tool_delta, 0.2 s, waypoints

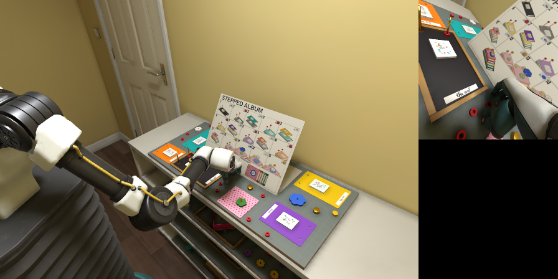R 18 737 788, 0 100 0, 28 -1 96, 3, tips 18 33 106, 18 59 108, 6 44 66, -10 41 59, -21 41 53. Base. Camera 1558, -5 56 83, 100 8 0

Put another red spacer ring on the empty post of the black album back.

R513487469500500501497t500501499i500497498m500500500r500500500l500500500 B500500500
